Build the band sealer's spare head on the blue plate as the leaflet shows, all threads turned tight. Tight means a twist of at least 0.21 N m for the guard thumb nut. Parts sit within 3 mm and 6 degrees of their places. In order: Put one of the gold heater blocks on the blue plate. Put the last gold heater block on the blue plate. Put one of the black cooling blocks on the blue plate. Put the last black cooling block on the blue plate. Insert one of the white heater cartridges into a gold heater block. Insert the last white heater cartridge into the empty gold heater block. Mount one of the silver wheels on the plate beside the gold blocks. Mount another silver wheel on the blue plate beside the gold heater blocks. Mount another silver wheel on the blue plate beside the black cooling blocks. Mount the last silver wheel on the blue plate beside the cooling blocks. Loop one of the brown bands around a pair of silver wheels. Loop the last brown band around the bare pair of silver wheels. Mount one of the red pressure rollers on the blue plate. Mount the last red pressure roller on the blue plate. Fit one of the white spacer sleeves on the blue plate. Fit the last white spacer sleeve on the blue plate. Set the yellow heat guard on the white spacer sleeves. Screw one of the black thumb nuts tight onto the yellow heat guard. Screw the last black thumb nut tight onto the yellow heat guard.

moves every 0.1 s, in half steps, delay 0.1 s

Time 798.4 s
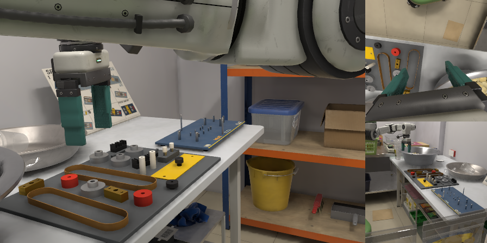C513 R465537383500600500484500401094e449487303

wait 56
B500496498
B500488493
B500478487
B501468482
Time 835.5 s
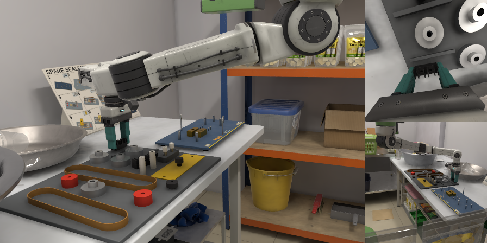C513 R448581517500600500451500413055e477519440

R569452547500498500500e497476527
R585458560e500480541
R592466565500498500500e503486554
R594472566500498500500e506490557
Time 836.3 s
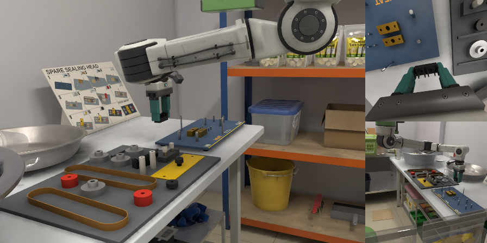C513 R484566543500600500453500412055e478512459

R597492567e529500575
R597502567501498498500e535502578
R596512567e539502577
R584530557500498500500
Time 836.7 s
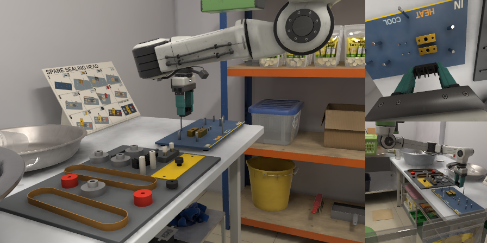C513 R505566558500600500455500411055e484512476

R567544546
R540548528
R515542511
R502524501
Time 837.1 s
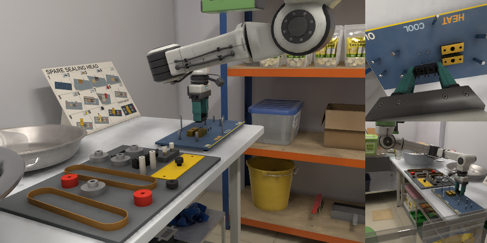C513 R517575567500600499455499411055e492516488

R500508500
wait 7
R500502500
R500504500
R501508498
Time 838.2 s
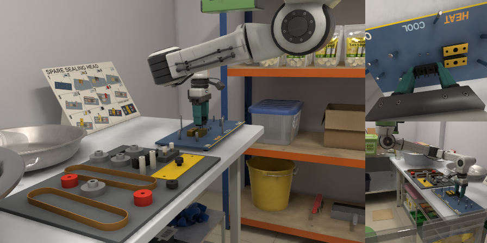C513 R517577567500600500455500411055e493518488

R503510499
R502510501
R500508500
R500510500
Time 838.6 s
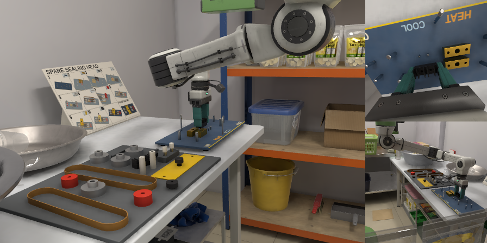C513 R517579567500600500455500411055e493519488

R500510500
R500510500
R500508500
hold
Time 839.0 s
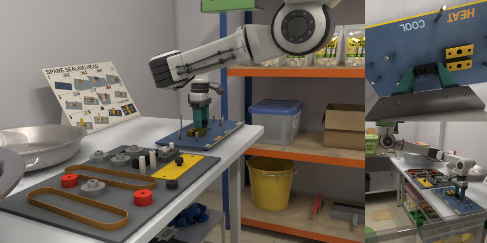C513 R517582567500600500455500411055e493520488

hold
R500500500500500500510
R500500500500500500509
hold
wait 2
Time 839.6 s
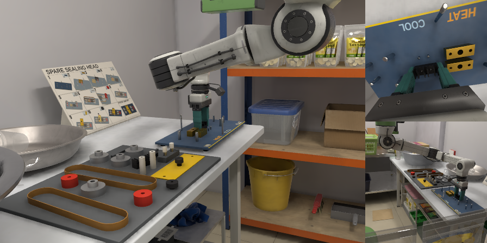C513 R517582567500600500455500411057e493521488

hold
hold
hold
R501480498
R498462495e490478493
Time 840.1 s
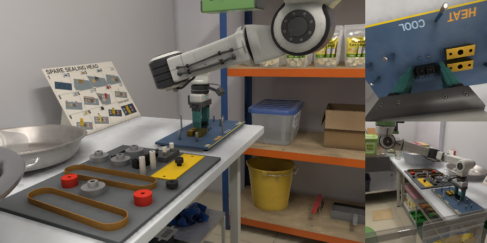C513 R517582567500600500455500411064e493521488

R486456472500502500500e476474475
R471462444500506500500e462482447
R455470420500508500500e453492421
R449478405500510500500e451496405
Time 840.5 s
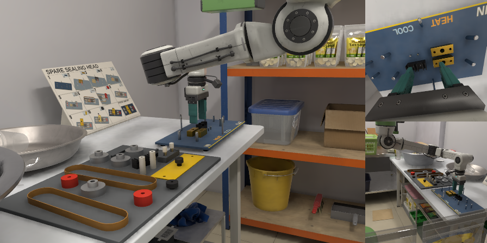C513 R513573558500600500453500412064e488517482

R446484397500512500500e455496396
R445488394498512499500e463498393
R444490396498512499500e471498390
R444490396498512499500e478498388
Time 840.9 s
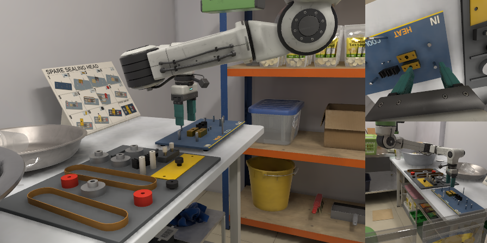C513 R501570536500600500445500416064e479516460

R444492396498512499500e485496387
R444494396500512500500e492492386
R446494397500512500500
R446494397498512499500
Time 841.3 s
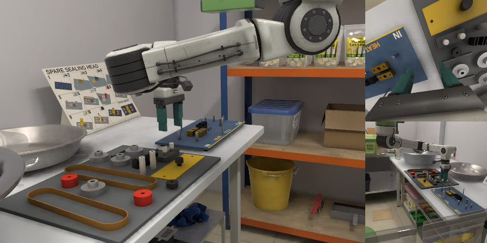C513 R489569513500600501438501422064e476515435

R444496396498510499500
R444498396500510500500e522490392
R450502403500510500500
R455506416497510501500
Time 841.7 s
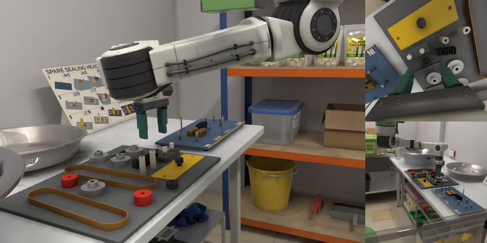C513 R477568490500600501432501427064e479514410

R467514438
R480516461500502500500
R490510483
hold
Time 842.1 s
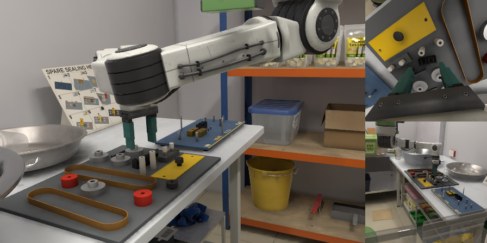C513 R471571479500600500429501430064e484515397

R500500500
hold
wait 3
R501516498
R502532496
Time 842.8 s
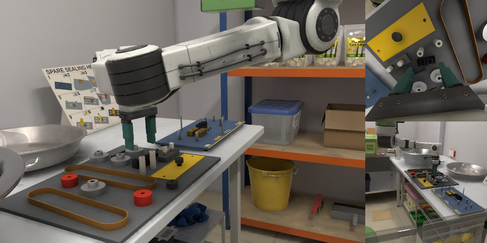C513 R471571478500600500429500430064e485515397

R502542496e505516498
R501542498500498500500
R501538498
R500530500
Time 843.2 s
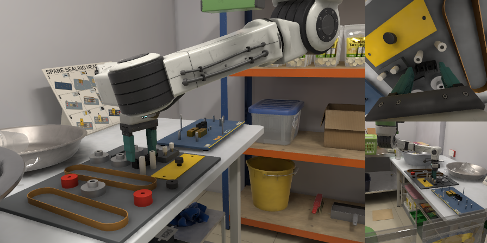C513 R471581478500600500429500429064e486519397

R500518500
hold
hold
R500498500500500500481
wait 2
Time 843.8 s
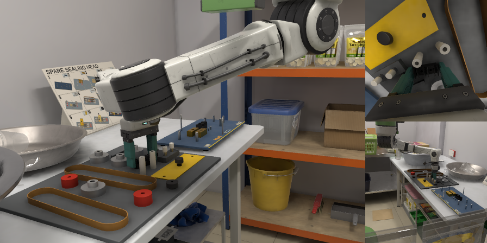C513 R471584478500600500430500429064e486521397

hold
hold
hold
hold
hold
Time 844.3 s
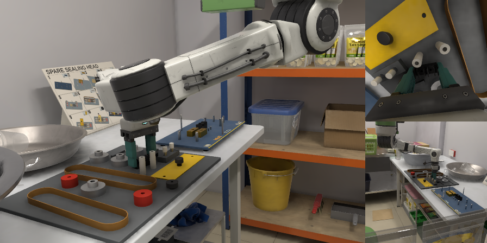C513 R471584478500600500430500429055e486521397

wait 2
R504476502
R508452508
R520434530500496500500
R533430555500492500500e471464548
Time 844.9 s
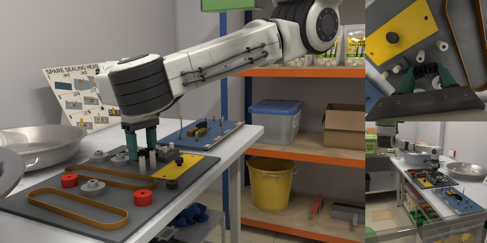C513 R473577479500600500430500429055e486519397

R548440577500490500500e465470577
R560458590500490500500e467484593
R564476601500488500500e472494608
R566486602500488500500e479500611
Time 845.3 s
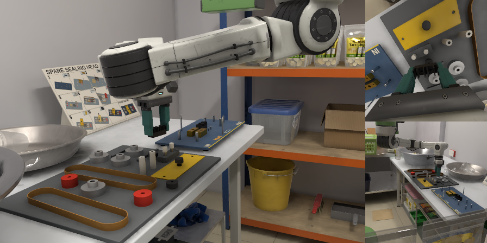C513 R483566497500600500435500424055e479513412

R565496603500490500500e488504616
R566504602500490500500e496504618
R566508602502488501500e504504614
R566510602502488501500e513508614
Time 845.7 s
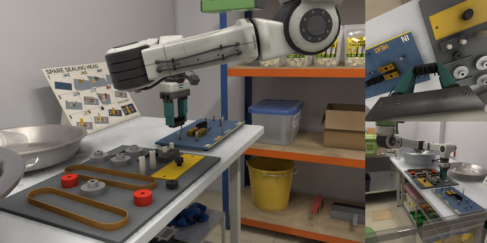C513 R497565519500600499442499418055e475513437

R565514603501490498500e522510613
R565516603501490498500e529510610
R564516601502490501500e535506606
R563518598502490501500e543504605
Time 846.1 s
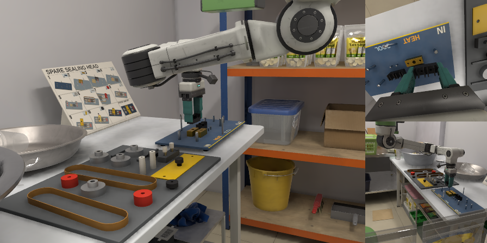C513 R511569542500600499449500414055e480515463

R560520595502490501500
R552522583502492501500
R535528556502494501500
R516530529
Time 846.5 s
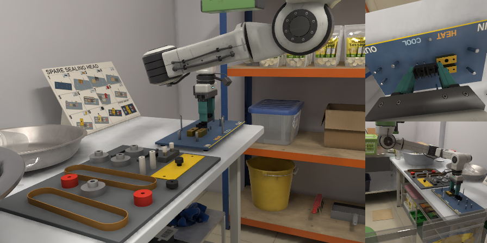C513 R523574561500600499455499411055e490517484

R502520510
R500506500
hold
hold
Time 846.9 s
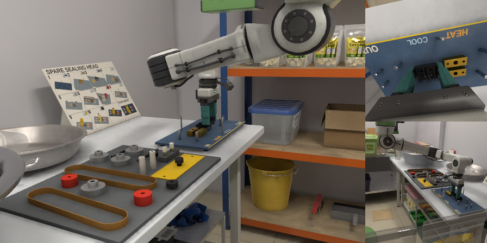C513 R524577563500600500456500410055e492519487

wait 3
R500500500
R502502501500502500500
R502506501
R500510500
R501510498
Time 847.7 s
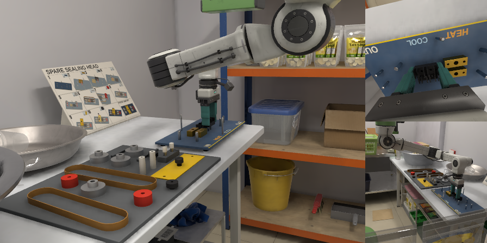C513 R524578563500600500455500411055e492519487

R500510500
R500508500
R500510500
R500510500
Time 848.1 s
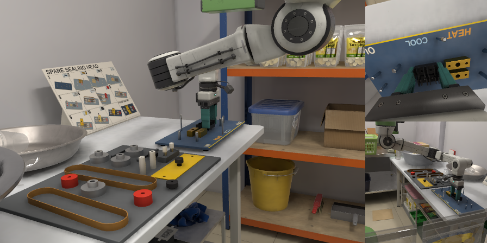C513 R525580563500600500455500411055e493521487

R500510500
R500506500
hold
hold
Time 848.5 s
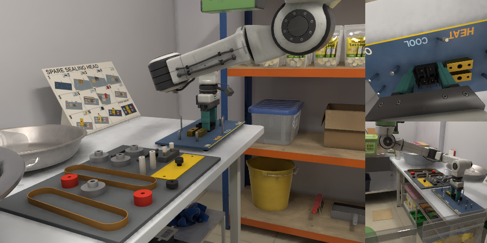C513 R524582563500600500455500411055e493522487

R500500500500500500510
R501500498500500500509
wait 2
R500500500
hold
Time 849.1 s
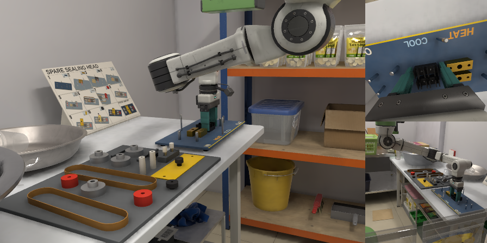C513 R524582563500600500455500411065e493522486

hold
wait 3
R500480500e497484503
R498462495e491472501
R485458470
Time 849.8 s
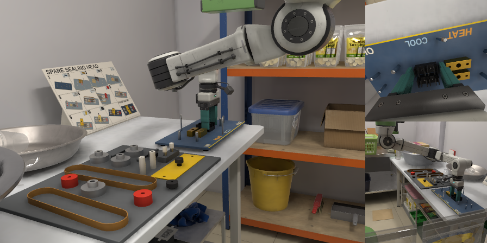C513 R524580563500600500455500411064e493521487

R470464442
R457470417
R451476401500500500462e452494404
R447478395e456492394
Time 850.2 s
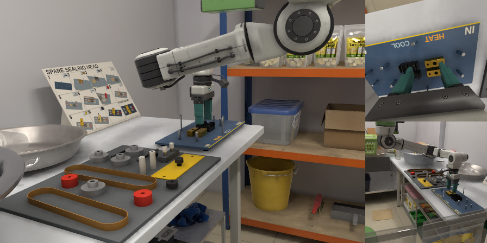C513 R517572549500600501455501411064e485518476

R447478395e463492391
R447480393e471494388
R446482392e479494385
R446484392e487494382
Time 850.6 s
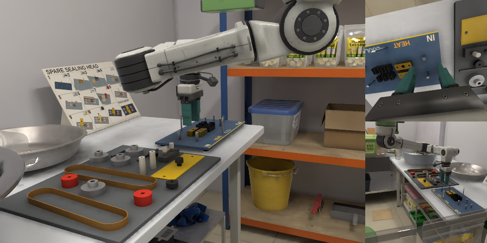C513 R506568526500600501455501411049e477516452

R447484395e495492383
R451488401e503492390
R457494412e509494402
R468506437
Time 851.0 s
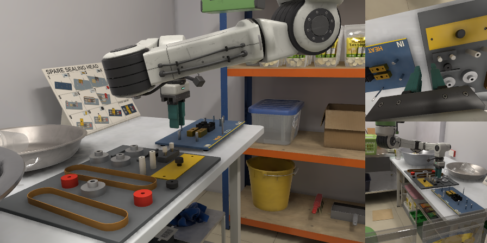C513 R495565503500600501455501411026e476515426

R480514461
R490512483
R498504495
hold
